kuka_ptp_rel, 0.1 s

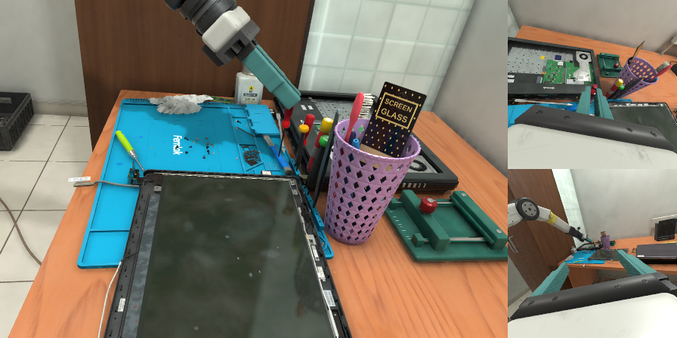R joints 19 40 1 123 87 77 14, 562 -24 256, 30 95 -7, 95 -30 1, 110. L joints 36 62 -17 59 83 18 -79, 760 716 127, 69 35 -63, 51 -85 9, 11. Camera 1041 243 343, -48 69 -54, 77 62 12

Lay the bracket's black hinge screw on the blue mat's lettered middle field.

L: PTP_REL {A1 -0.86, A2 1.12, A3 -2.22, A4 -1.68, A5 -1.67, A6 -0.11, A7 4.81}
L: GRIP(0.1)
